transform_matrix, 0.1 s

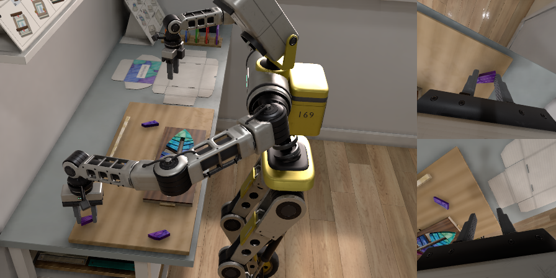R 389 -402 169, 0 0 -100, -29 -96 0, 45. L 564 303 57, -1 1 -100, 99 17 0, 35. Base. Camera 180 1257 1097, 3 -80 -60, -100 -6 3
right matrix: 0.957 -0.289 0.000 0.389 -0.289 -0.957 0.002 -0.402 -0.001 -0.002 -1.000 0.169; gripper: 0.045
left matrix: -0.165 0.986 -0.006 0.564 0.986 0.165 0.009 0.303 0.009 -0.004 -1.000 0.057; gripper: 0.035
base: 0.000 0.000 0.000

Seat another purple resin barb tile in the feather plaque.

left matrix: -0.142 0.990 -0.005 0.544 0.990 0.142 0.008 0.285 0.009 -0.004 -1.000 0.073; gripper: 0.032
